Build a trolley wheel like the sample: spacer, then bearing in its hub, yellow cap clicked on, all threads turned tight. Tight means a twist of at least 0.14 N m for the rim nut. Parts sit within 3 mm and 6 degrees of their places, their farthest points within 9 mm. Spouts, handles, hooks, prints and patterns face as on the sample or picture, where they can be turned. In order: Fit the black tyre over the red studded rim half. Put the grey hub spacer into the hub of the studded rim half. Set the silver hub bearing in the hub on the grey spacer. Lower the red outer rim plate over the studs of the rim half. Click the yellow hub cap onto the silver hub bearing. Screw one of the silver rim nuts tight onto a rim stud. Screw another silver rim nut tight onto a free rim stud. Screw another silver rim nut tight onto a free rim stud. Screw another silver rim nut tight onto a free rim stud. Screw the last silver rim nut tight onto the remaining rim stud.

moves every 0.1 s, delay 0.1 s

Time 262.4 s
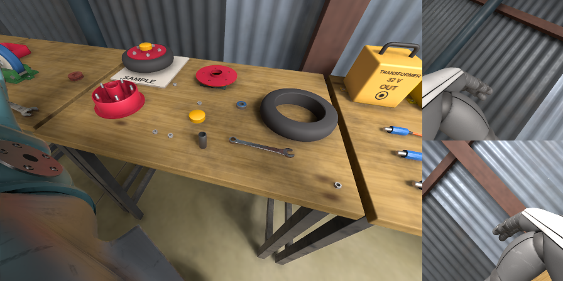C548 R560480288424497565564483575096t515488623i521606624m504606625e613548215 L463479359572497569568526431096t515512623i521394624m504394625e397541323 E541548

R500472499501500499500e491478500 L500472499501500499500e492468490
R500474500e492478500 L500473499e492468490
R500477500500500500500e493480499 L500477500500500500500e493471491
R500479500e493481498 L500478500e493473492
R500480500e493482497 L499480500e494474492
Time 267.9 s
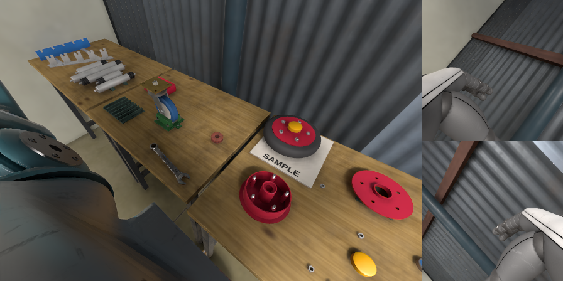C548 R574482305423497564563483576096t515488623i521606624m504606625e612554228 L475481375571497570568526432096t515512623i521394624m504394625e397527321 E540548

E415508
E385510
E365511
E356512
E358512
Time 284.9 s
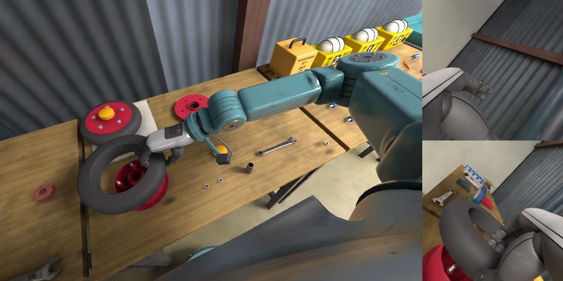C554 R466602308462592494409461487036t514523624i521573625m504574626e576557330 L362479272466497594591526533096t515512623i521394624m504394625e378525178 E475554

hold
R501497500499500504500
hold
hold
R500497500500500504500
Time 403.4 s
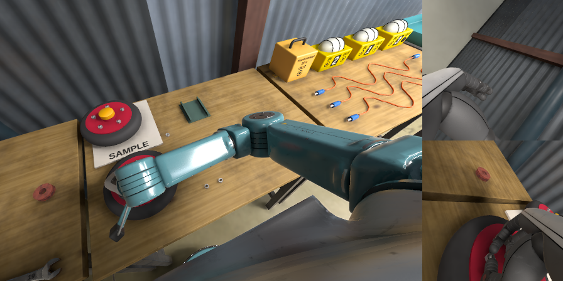C554 R445624294500600500415500552002t515535606i519558609m506545563e531584317 L362479272466497594591526533096t515512623i521394624m504394625e378525178 E475554

hold
hold
R501501501500500500500t506517490i503483489
R501501502t502506497i501494497
R501501502500499500500t500499500i500501500
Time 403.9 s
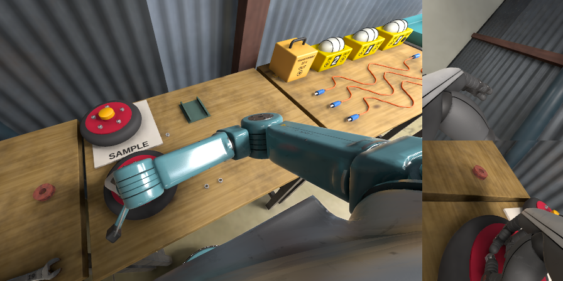C554 R445624294500600500415500553002t514535606i519558609m506545563e530584316 L362479272466497594591526533096t515512623i521394624m504394625e378525178 E475554

Rt500498500
R500501501500499500500t500498500i500503500
Rt500497500i500503500
R500499499500499500500t500496500i499505500m500499502
Rt502497500i499504499m500499506
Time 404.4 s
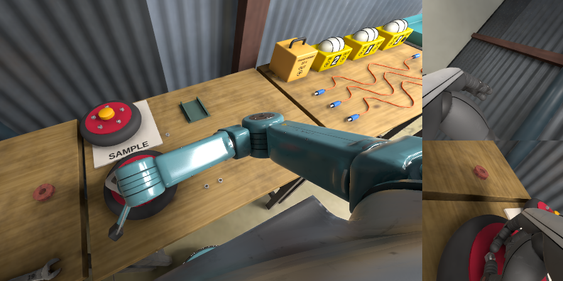C554 R445624294500600500414500552006t514532606i519561609m506545563e530584317 L362479272466497594591526533096t515512623i521394624m504394625e378525178 E475554

Rm500498507
Rt502499500m500499507
Rt502499500m500500505
R500494500m500501504
R500483500t501500500
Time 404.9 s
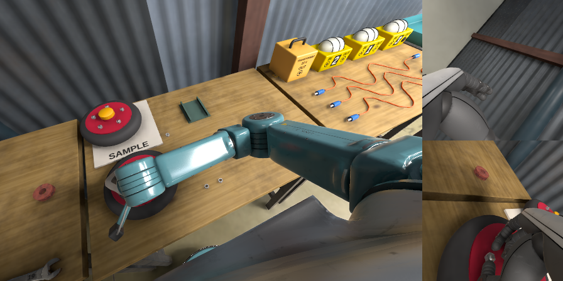C554 R445624294500600500414500551009t517530606i518565608m506543572e531584317 L362479272466497594591526533096t515512623i521394624m504394625e378525178 E475554

R500473500
R499469500i500499500e493485507
R499476500
R500488500
hold
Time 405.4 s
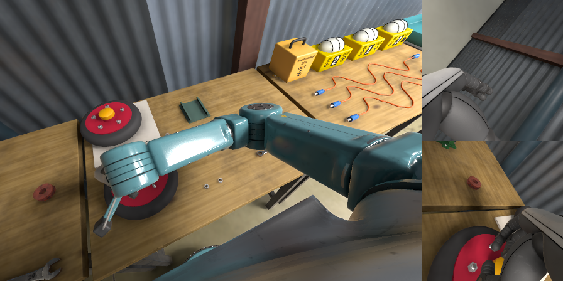C554 R445612294500600500414500551009t518530606i518564608m506544574e528579319 L362479272466497594591526533096t515512623i521394624m504394625e378525178 E475554

hold
hold
B500503500
B499511500
R499500500 B497522500
B495534500
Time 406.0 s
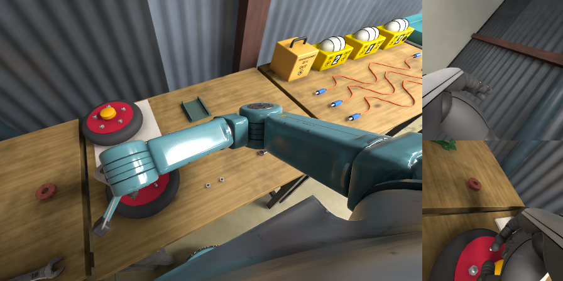C554 R445612294500600500414500551009t518530606i518564608m506544574e528579319 L362479272466497594591526533096t515512623i521394624m504394625e378525178 E475554

B494544501
B493552501
B492558500
B492562500
B492565500
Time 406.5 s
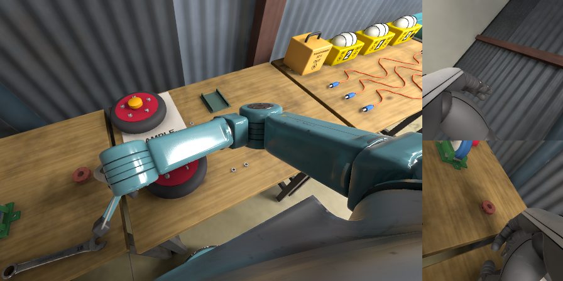C554 R445612294500600500414500551009t518530606i518564608m506544574e530579321 L362479272466497594591526533096t515512623i521394624m504394625e381525180 E475554

B492564501
B492562501
B492557501
B493550500
B494542500
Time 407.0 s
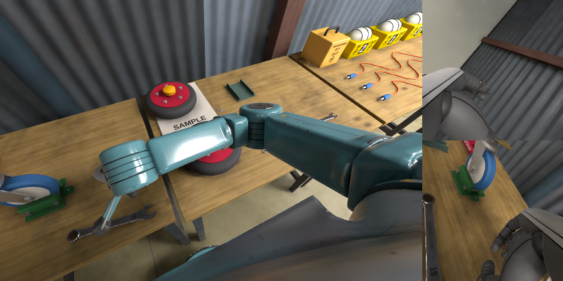C554 R445612295500600500414500551009t518530606i518564608m506544574e530579321 L362480272466497594591526533096t515512623i521394624m504394625e381525180 E475554

B496532500
B498521500
B499509500
hold
hold
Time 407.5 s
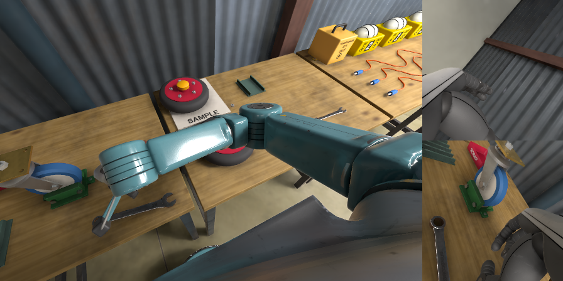C554 R445612294501600500414501551009t518530606i518564608m506544574e528579319 L362480272466497594591526533096t515512623i521394624m504394625e378525179 E475554

hold
hold
hold
hold
R508499509500501500500t500499500i499501500
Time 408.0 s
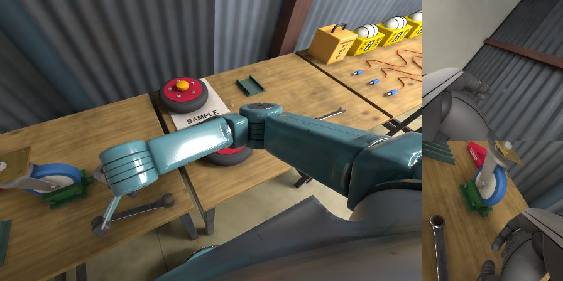C554 R445612294500600500414500551009t518530606i518564608m506544574e528579319 L362479272466497594591526533096t515512623i521394624m504394625e378525178 E475554

R515497518500503500500
R525496529500506500500
R532495535500508500500
R537496537500510500500
R539496536500511500500e542494511
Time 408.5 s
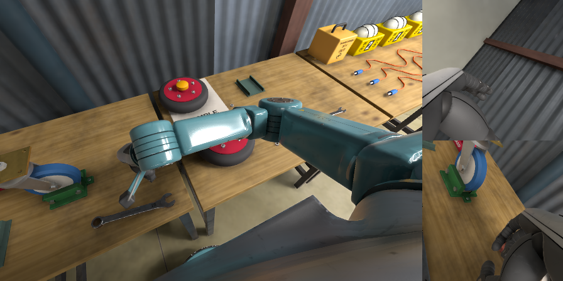C554 R456610307500600500419500559010t518529606i517565608m506544574e539578323 L362479272466497594591526533096t515512623i521394624m504394625e378525178 E475554

R541497534500512499500e543492509
R543497532500512499500
R544498530500513500500
R545499529500513500500
R546499528500513499500
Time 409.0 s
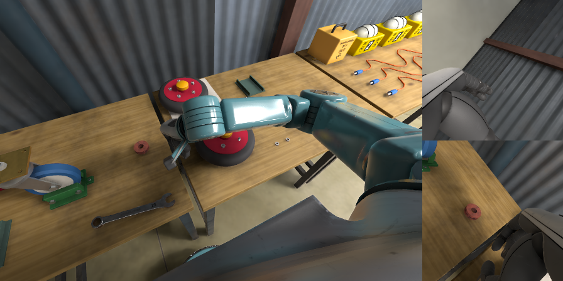C554 R478608324499600500434500575010t518529606i517565608m506544574e561576327 L362479272466497594591526533096t515512623i521394624m504394625e378525178 E475554

R547499526500513499500e546488494
R548499525501513500500e546485492
R549499523500513500500
R549501522500513499500
R549501521500514499500
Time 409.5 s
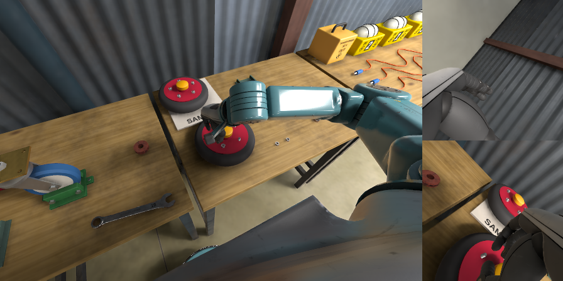C554 R503608337500600500453500588010t518529606i517565608m506544574e586569322 L362479272466497594591526533096t515512623i521394624m504394625e378525178 E475554

R549503520500514500500
R550504519500514500500
R551507518500514500500
R551509516500514500500
R550512514500514499500
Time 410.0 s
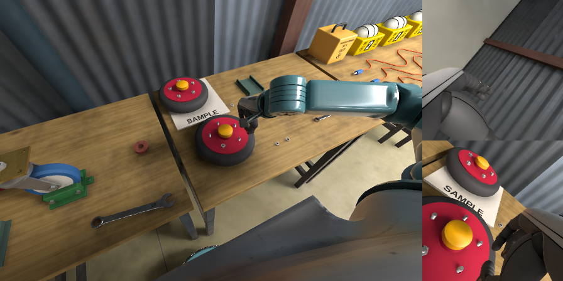C554 R529610346499600500477500597010t518529606i517565608m506544574e607560311 L362479272466497594591526533096t515512623i521394624m504394625e378525178 E475554

R550514512500514499500
R550516510500513500500
R550519508501512500500
R549522505500511500500
R547523503500510500500
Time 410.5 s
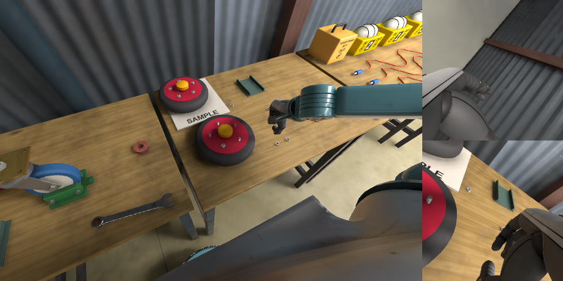C554 R555618352500600500500500600010t518529606i517565608m506544574e619547300 L362479272466497594591526533096t515512623i521394624m504394625e378525178 E475554

R542522501500508500500
R536520500500506499500
R526515499500504499500
R516510499500503500500
R507505500
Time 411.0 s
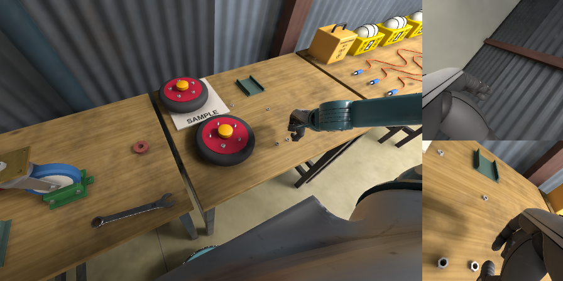C554 R574628352500600500511500599010t518529606i517565608m506544574e622540294 L362479272466497594591526533096t515512623i521394624m504394625e378525178 E475554

hold
R500500500
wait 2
R497508499
R494515498
R494518498
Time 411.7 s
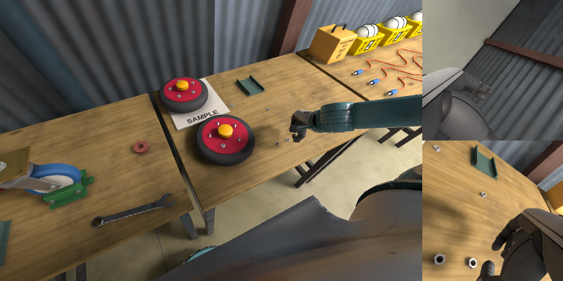C554 R574630352500600500512500599010t518529606i517565608m506544574e622540294 L362479272466497594591526533096t515512623i521394624m504394625e378525178 E475554

R496516498t500503500i500497500
R499513499t500505500i501495500
R500509500
R500505500i501495500
Ri500495500
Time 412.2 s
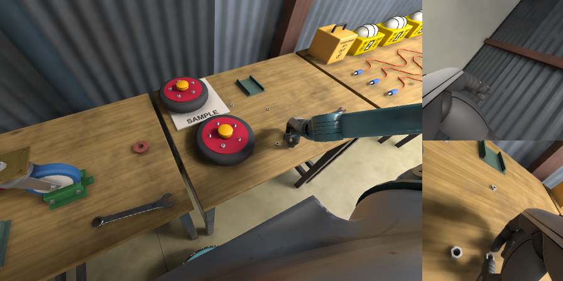C554 R573637351500600500512500599005t518533606i518561608m506544574e621546296 L362479272466497594591526533096t515512623i521394624m504394625e378525178 E475554

Rt500501500
Rt500498499i500499499
Rt501501499i501498498m500500498
Rt501504498i501496497m500500497
Rt501505498m500500497
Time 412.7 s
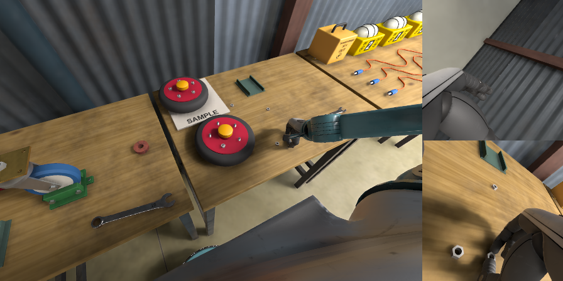C554 R573638351500600500512500599003t518533606i519558608m506544574e621546296 L362479272466497594591526533096t515512623i521394624m504394625e378525178 E475554

Rt500506498i501494498m500500497
Rm500500497
Rm500500497
Rt500506497i501493497m500500497
R500501500m500500497
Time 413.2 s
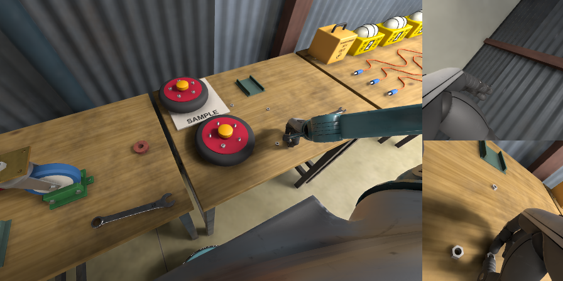C554 R573638351500600500512500599002t518534606i519557608m506544569e621546296 L362479272466497594591526533096t515512623i521394624m504394625e378525178 E475554

hold
R499497500500498500500m500500497
R498489500501495500500
R493477502502492500500
R485465502503488500500m500501498
